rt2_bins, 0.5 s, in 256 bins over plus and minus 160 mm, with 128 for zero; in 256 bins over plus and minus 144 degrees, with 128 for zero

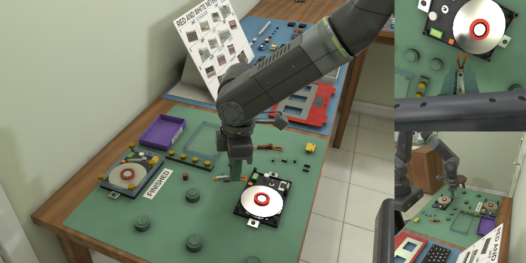R 497 12 69, 0 1 -100, -48 88 1, 11. Base. Camera 320 574 616, 35 -73 -59, -91 -42 -2

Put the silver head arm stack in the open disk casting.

0 70 83 117 128 128 124 255 128 128 128
